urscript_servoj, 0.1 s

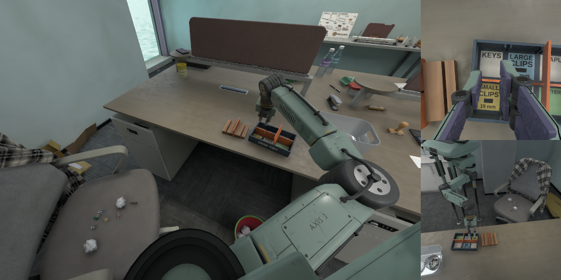R joints 90 92 -82 88 72 -80 -131, 690 -489 868, 29 -34 -89, -77 -64 0, 21. Torso joints 599. Base. Camera 232 -29 1330, 65 -25 -72, -36 -93 0
servoj([1.5625, 1.6098, -1.4318, 1.5282, 1.2569, -1.4003, -2.2823])
rq_move(210)
set_torso([0.599])
set_base([0.000, 0.000, 0.0000])

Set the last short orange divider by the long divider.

servoj([1.4728, 1.6149, -1.4382, 1.5345, 1.2431, -1.4155, -2.2316])
rq_move(195)
set_base([0.000, 0.000, -0.0001])
